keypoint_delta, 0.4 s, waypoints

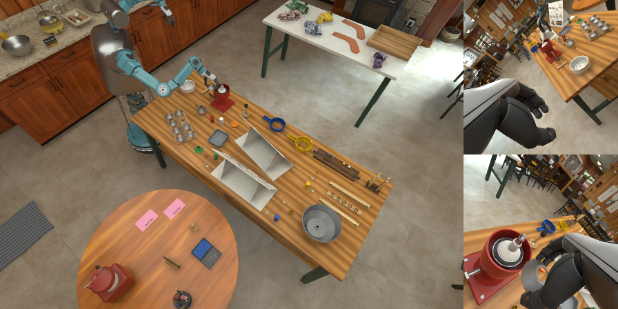R -151 1295 1420, -1 100 0, 95 1 -31, 59, tips 15 10 124, 24 84 125, 6 85 126. L -518 1191 2045, 0 100 0, -80 0 60, 28, tips 15 -26 124, 24 -68 125, 6 -68 125. Base. Camera 1527, 0 84 54, 100 0 0

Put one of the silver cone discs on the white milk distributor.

R562476537507501500499499502t500503500i500500500m500498500 L500500500500501500500501500t499500500i500500500m500500500 B500500500
